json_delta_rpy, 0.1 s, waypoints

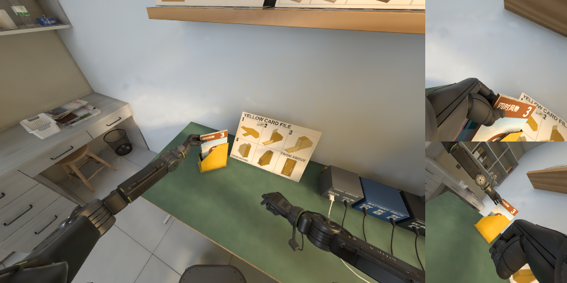R 363 -206 155, 37 28 -89, 70 54 46, 0, tips 18 37 68, 14 40 104, 5 36 62, -9 33 56, -19 32 50. L 638 40 249, 29 -94 -19, -96 -26 -13, 1, tips 14 -31 104, 18 -45 106, 3 -45 105, -10 -43 101, -22 -41 91. Base. Head 0 45. Camera 135 -2 741, 71 0 -71, 0 -100 0

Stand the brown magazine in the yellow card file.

{"right": {"position": {"x": -1.0, "y": 0.2, "z": 0.5}, "grip": 0.01, "thumb": {"thumb_x": 1.0, "thumb_y": 1.9, "thumb_z": 0.9}, "index": {"index_x": -0.2, "index_y": 0.0, "index_z": 0.3}, "middle": {"middle_x": -0.1, "middle_y": -0.2, "middle_z": 0.5}, "ring": {"ring_x": 0.0, "ring_y": 0.0, "ring_z": -0.1}, "little": {"little_x": 0.1, "little_y": 0.0, "little_z": -0.1}}, "left": {"position": {"x": -6.6, "y": -0.3, "z": -63.5}, "rotation": {"roll": 0.1, "pitch": 1.3, "yaw": 0.5}, "grip": 0.00, "thumb": {"thumb_x": 5.0, "thumb_y": -40.7, "thumb_z": -27.9}, "index": {"index_x": -2.7, "index_y": 28.2, "index_z": -17.0}, "middle": {"middle_x": 0.5, "middle_y": 5.4, "middle_z": -2.5}, "ring": {"ring_x": 0.6, "ring_y": 2.6, "ring_z": -1.6}, "little": {"little_x": 0.3, "little_y": 0.9, "little_z": -0.7}}, "base": {"forward": -0.1, "left": 0.1, "turn_left": 0.0}, "head": {"pan": -0.9, "tilt": 0.0}}
